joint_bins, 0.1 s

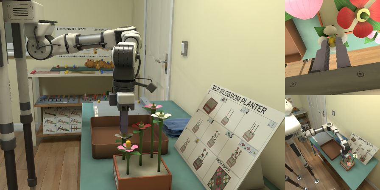R joints 8 98 96 96 83 83 76, 535 -442 165, 0 0 -100, 1 -100 0, 13. Torso joints 683. Base. Camera 434 -1248 466, 19 95 -23, 98 -19 2

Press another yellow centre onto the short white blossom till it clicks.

128 128 128 128 128 128 128 65 128 128 128 128
